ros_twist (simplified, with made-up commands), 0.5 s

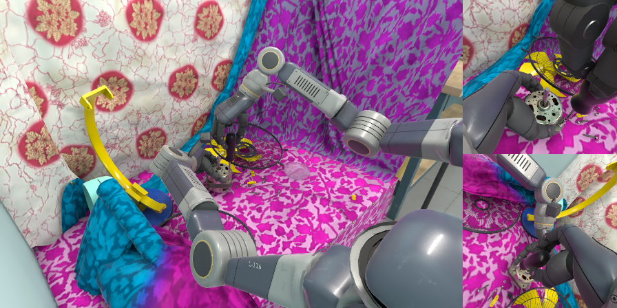R 623 -26 190, 4 1 -100, 31 95 2, 21, tips 15 28 124, 23 65 126, 6 63 125, -10 43 57, -22 41 52. L 675 -16 61, -28 -58 -76, -90 43 0, 68, tips 15 -6 125, 23 -88 125, 6 -89 126, -11 -43 56, -22 -42 51. Camera 73 441 675, 61 -52 -59, -66 -75 -2

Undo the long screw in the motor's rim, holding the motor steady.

right_twist: {linear: {x: -0.020, y: -0.012, z: -0.003}, angular: {x: 0.02, y: -0.18, z: 0.82}}
right_gripper: {position: 0.006}
right_thumb: {thumb_x: -0.001, thumb_y: -0.011, thumb_z: 0.002}
right_index: {index_x: 0.000, index_y: 0.004, index_z: 0.000}
right_middle: {middle_x: 0.000, middle_y: 0.002, middle_z: 0.000}
right_ring: {ring_x: 0.000, ring_y: 0.001, ring_z: -0.003}
right_little: {little_x: 0.000, little_y: 0.000, little_z: 0.000}
left_twist: {linear: {x: 0.000, y: 0.000, z: 0.000}, angular: {x: 0.00, y: 0.00, z: 0.00}}
left_gripper: {position: 0.053}
left_thumb: {thumb_x: 0.000, thumb_y: 0.000, thumb_z: 0.000}
left_index: {index_x: 0.000, index_y: 0.000, index_z: 0.000}
left_middle: {middle_x: 0.000, middle_y: 0.000, middle_z: 0.000}
left_ring: {ring_x: 0.000, ring_y: 0.000, ring_z: 0.000}
left_little: {little_x: 0.000, little_y: 0.000, little_z: 0.000}
